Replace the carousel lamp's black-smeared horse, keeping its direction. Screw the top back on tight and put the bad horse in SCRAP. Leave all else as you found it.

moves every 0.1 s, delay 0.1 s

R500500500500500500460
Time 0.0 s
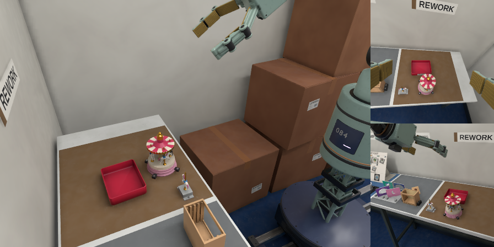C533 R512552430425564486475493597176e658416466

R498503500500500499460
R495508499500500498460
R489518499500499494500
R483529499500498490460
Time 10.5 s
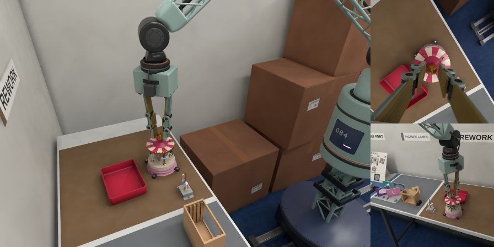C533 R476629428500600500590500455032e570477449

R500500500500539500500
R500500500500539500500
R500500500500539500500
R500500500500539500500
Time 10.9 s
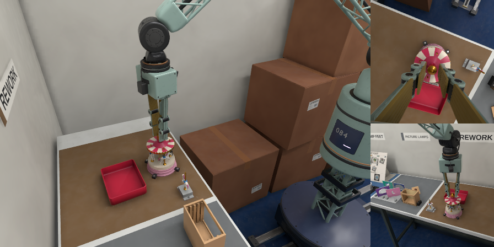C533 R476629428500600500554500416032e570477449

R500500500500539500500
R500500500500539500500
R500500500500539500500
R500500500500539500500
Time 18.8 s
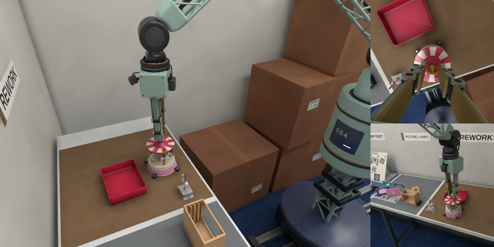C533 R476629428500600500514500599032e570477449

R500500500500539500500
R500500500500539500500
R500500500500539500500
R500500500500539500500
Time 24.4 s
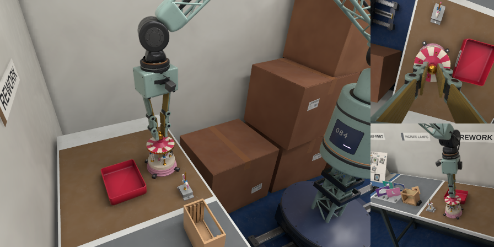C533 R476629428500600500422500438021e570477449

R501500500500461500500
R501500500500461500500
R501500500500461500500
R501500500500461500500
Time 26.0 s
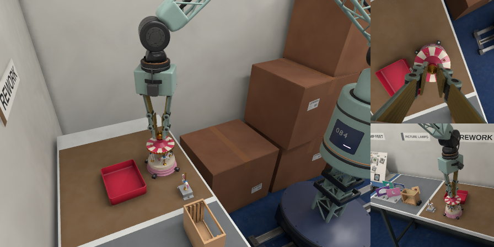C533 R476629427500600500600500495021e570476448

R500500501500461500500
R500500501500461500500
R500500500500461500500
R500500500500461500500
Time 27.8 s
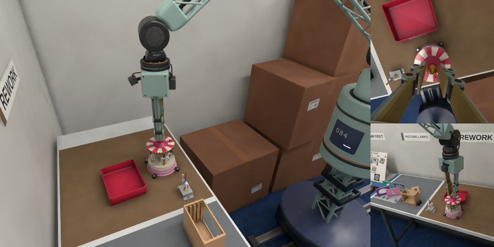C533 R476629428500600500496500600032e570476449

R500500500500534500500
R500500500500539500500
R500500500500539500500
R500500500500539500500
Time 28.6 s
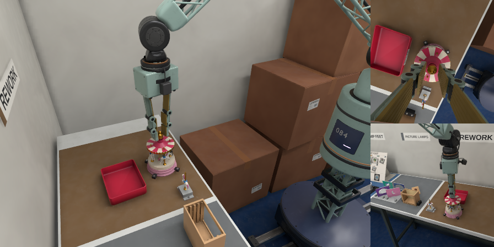C533 R476629428500600500583500556032e570476449

R500500500500539500500
R500500500500539500500
R500500500500539500500
R500500500500539499500
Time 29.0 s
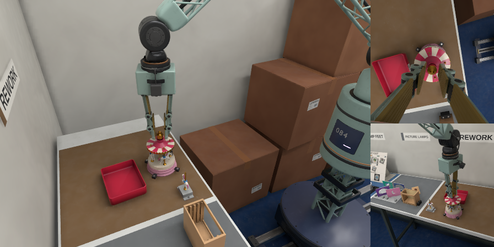C533 R476629428499600500600501492032e570476449

R500500500500539499500
R500500500500539500500
R500500500500539500500
R500500500500539500500
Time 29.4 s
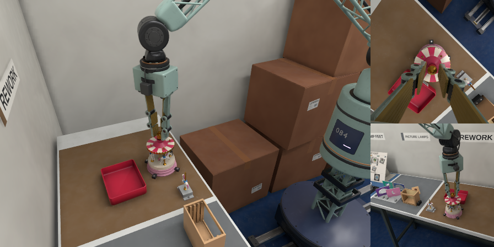C533 R476629428500600500577500436032e570476449

R500500500500539500500
R501500500500539500500
R500500500500539500500
R500500500500539500500
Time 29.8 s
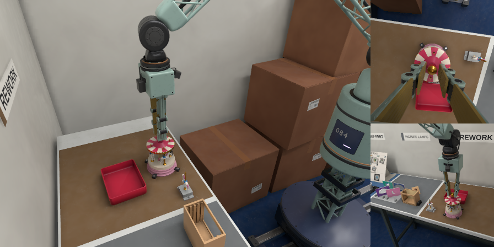C533 R476629428500600500534500406032e570476449

R500500500500539500500
R500500500500539500500
R500500500500539500500
R500500500500539500500
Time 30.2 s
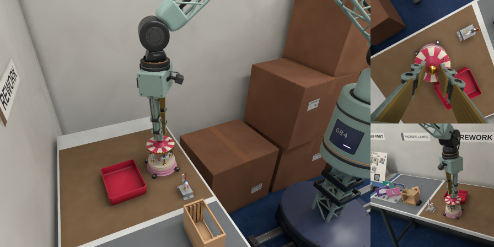C533 R476629428500600500475500403032e570476449

R500500500500539500500
R500500500500539500500
R500500500500539500500
R500500500500539500500
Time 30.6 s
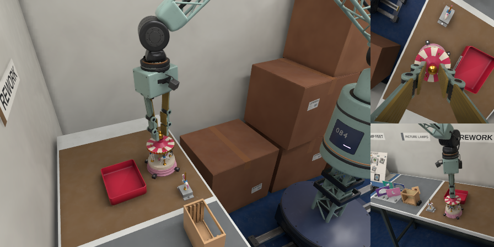C533 R476629428500600500419500441032e570476449

R500500500500539500500
R500500500500539500500
R500500500500539500500
R500500500500539500500
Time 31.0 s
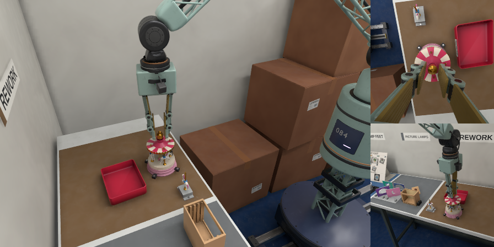C533 R476629428500600500401500490032e570476449

R500500500500539500500
R500500500500539500500
R500500500500539500500
R500500500500539500500
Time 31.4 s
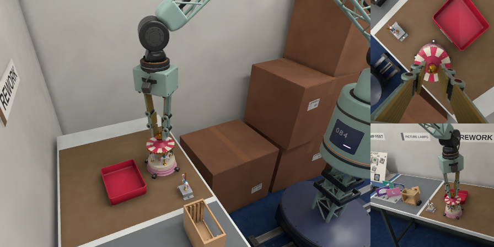C533 R476629428500600500412500548032e570476449

R500500500500540500500
R500500500500537500479
R500500500500523500500
R500500500500508500500
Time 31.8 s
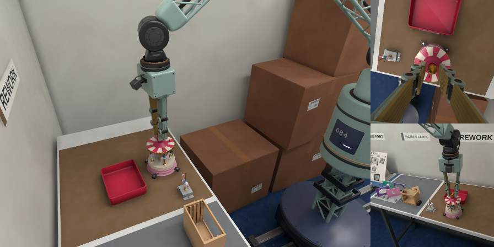C533 R476629428500600500454500589030e570476449

hold
hold
R500500500500500500500
hold
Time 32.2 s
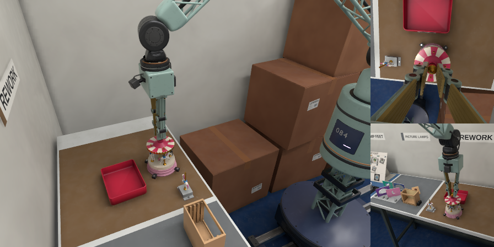C533 R476629428500600500461500592021e570476449

hold
R500500500500483500500
R500500500500466500500
R500500500500461500500
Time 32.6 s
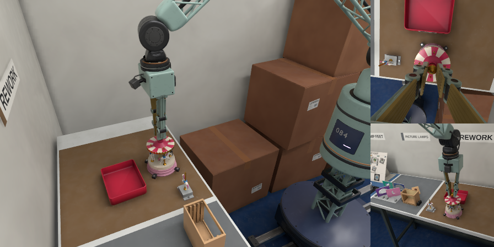C533 R476629428500600500452500588020e570476449

R500500500500461500500
R500500500500461500500
R500499500500461500500
R500499500500461500500
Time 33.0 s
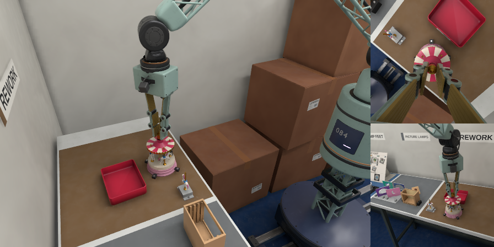C533 R476629428500600500410500545020e570476449

R500499500500461500500
R500499500500461500500
R500499500500461500500
R501499500500461500500
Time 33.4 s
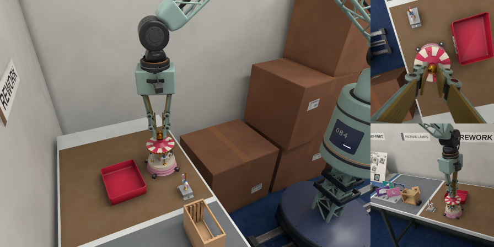C533 R476629428500600500401500486020e570476449

R501499500500460500500
R501499500500461500500
R501499500500461500500
R501499500500461500500
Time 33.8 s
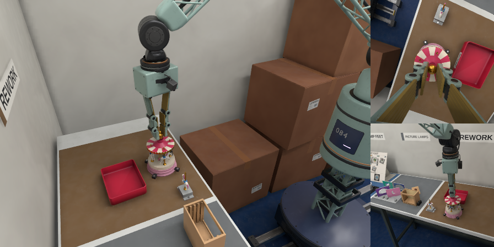C533 R476628428500600500427500432020e570476449

R501499500500461500500
R501498500500461500500
R501498500500460500500
R501498500500460500500
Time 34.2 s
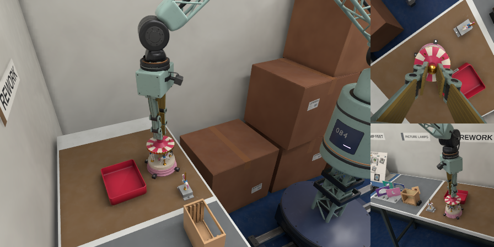C533 R476628428500600500486500401020e570476449

R501498500500461500500
R501498500500461500500
R501498500500461500500
R501498500500461500500
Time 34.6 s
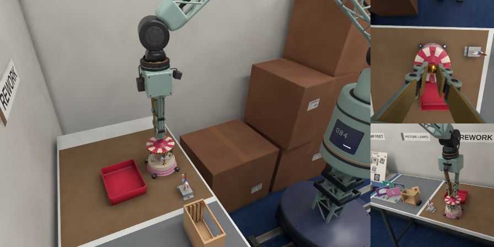C533 R476628427500600500545500411020e570476449

R501498500500461500500
R501498501500461500500
R501498501500461500500
R501497501500461500500
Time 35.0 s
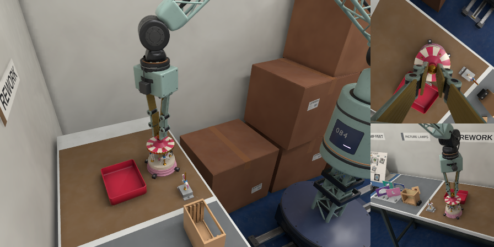C533 R476628427500600500584500446020e570476449

R501497501501461500500
R501497501501461500500
R500497501500461500500
R500497501500461500500
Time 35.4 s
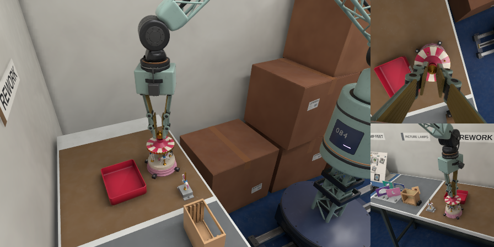C533 R476628427500600500600500503020e570476449

R500497501501461500500
R500497501501461500500
R500497501500461500500
R500497501500461500500
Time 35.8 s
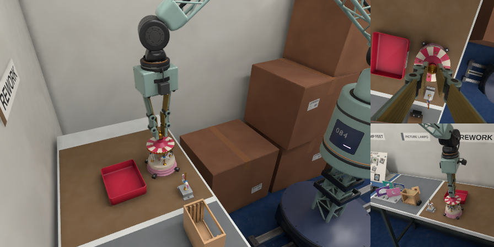C533 R476628427500600500576500565020e570476449

R500497501500461500500
R500497500500461500500
R500496500500461500500
R500496500500462500500
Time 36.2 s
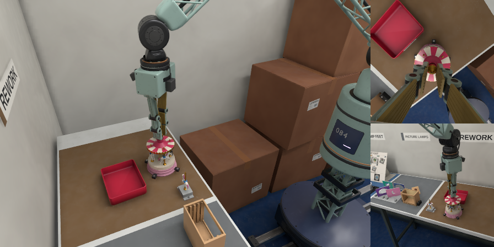C533 R476628427500600500533500595020e570476449

R500496501500476500500
R500496500500492500500
hold
hold
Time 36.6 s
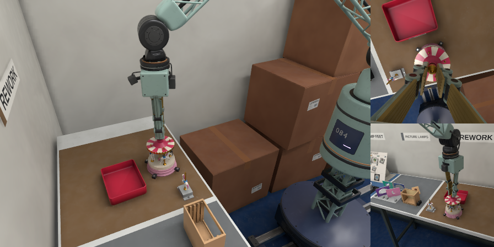C533 R476628428500600500496500600020e570476449

R500498500
R500500500500500500511
hold
hold
hold
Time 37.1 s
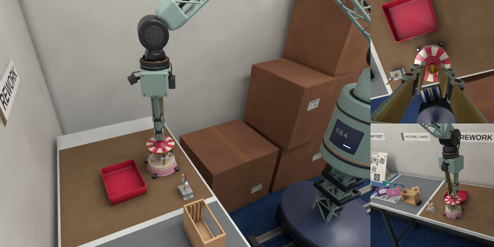C533 R476628427500600500496500600032e570476449

hold
hold
R500500500500517500500
R500500500500535500500
R500500500500541500500
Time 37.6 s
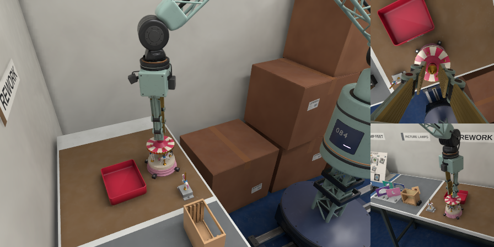C533 R476628427500600500515500599032e570476449

R500500500500540500500
R500500500500540500500
R500500500501540500500
R500500500501541500500
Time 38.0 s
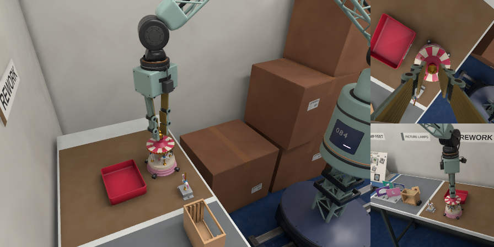C533 R476628428500600500570500572032e570476449

R500500500500541500500
R500500501500540500500
R500500500500540500500
R500500499500541500500
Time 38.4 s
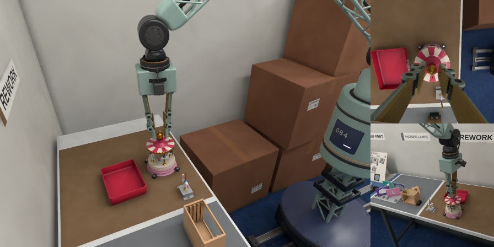C533 R476628428500600500600500510032e570476449

R500500500500541500500
R500500500500540500500
R500500500500540500500
R500500500500540500500
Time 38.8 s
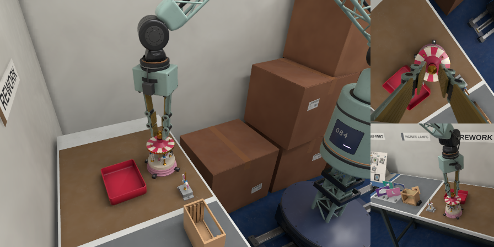C533 R476628428500600500590500456032e570476449

R500500500500541500500
R500500500500541500500
R500500500500540500500
R500500500500540500500
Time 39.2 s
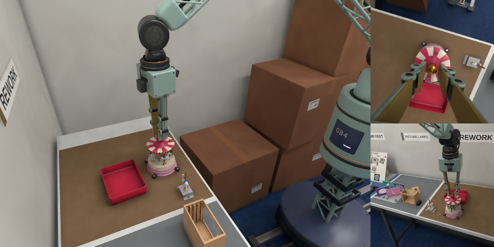C533 R476628428500600500547500412032e570476449

R500500500500540500500
R500500500500540500500
R500500500500541500500
R500500500500541500500
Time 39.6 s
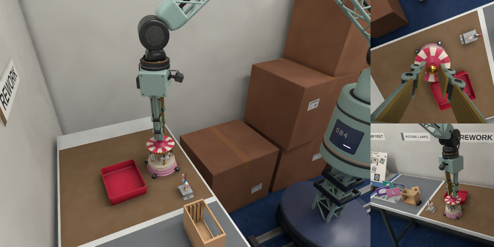C533 R476628428500600500487500401032e570476449

R500500500500540500500
R500500500500540500500
R500500500500540500500
R500500500500540500500
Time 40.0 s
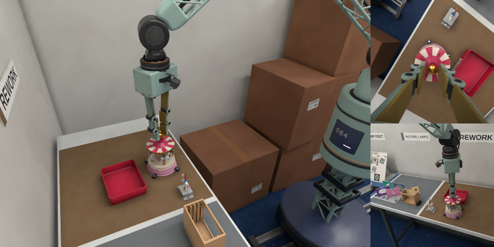C533 R476628428500600500431500428032e570476449

R500500500500540500500
R500500500500540500479
R500500500500529500500
R500500500500513500500
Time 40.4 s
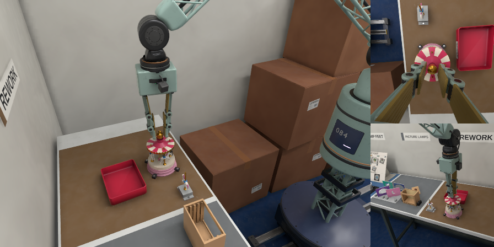C533 R476628428500600500402500479025e570476449

hold
hold
R500500500500482500500
R500500500500465500500
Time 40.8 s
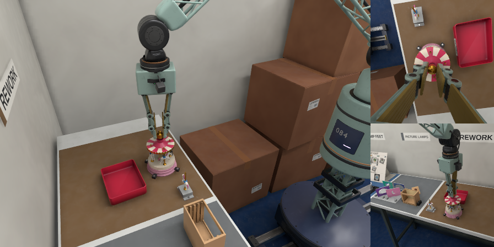C533 R476628428500600500402500482021e570476449

R501500500500459500500
R501500500500459500500
R501500500500460500500
R501499500500460500500
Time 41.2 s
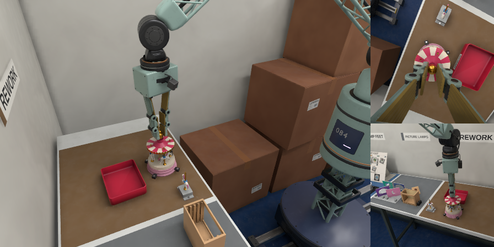C533 R476628428500600500431500428021e570476449

R501499500500460500500
R501499500500460500500
R501499500500459500500
R501499500500459500500
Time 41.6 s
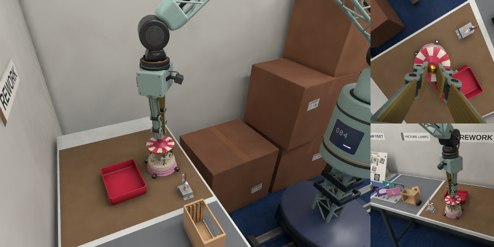C533 R476628428500600500486500401021e570476449

R501499500500460500500
R500499500500460499500
R500499500500459499500
R500499500500460500500
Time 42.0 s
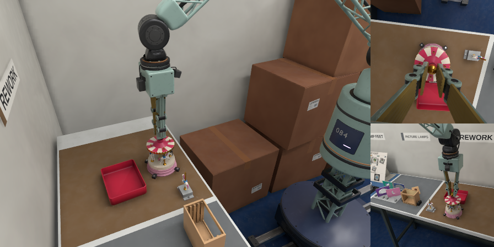C533 R476628427500600500547500412021e570476449

R500499500500460500500
R500500500500460500500
R500500500500459500500
R500499500500459500500
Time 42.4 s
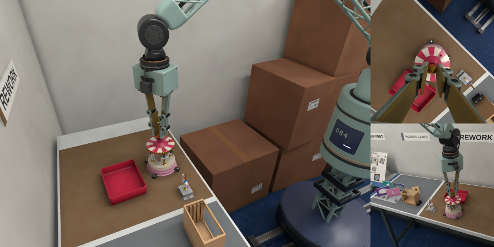C533 R476628427500600500590500455021e570476449

R500499500500460500500
R500500500500460500500
R500500500500460500500
R500500500500460500500
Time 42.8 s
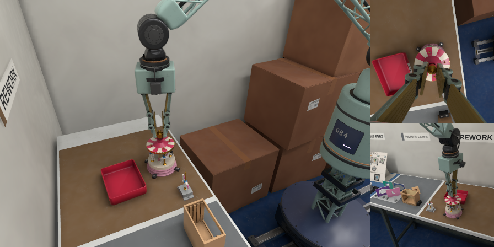C533 R476627428500600500597500524021e570476449

R500499500500460500500
R500499500500459500500
R500499500500459500500
R500500500500460500500
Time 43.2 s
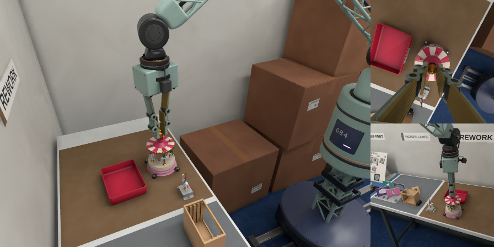C533 R476627427500600500570500571021e571476449

R500500500500460500500
R500500500500460500500
R500499500500459500500
R500499500499470500500
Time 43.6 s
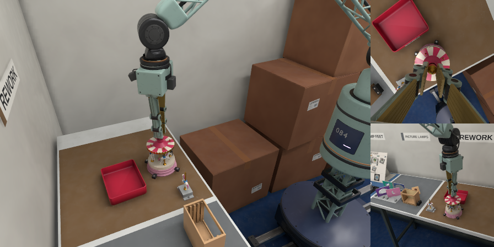C533 R476627427500600500507500600021e571476448

R500500500499488500500
R500500501500498500500
hold
hold
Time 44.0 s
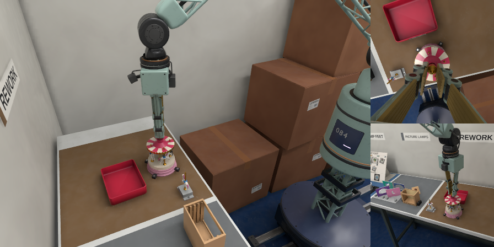C533 R476627428500600500496500600021e571475449

R500497499
R500491499
R501491490
R503496474
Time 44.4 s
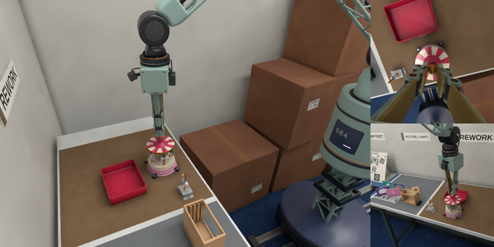C533 R476624427500600500497500600021e571475449

R504506461500501500500
R504512455
R504520456500501500500
R505527458499502500500
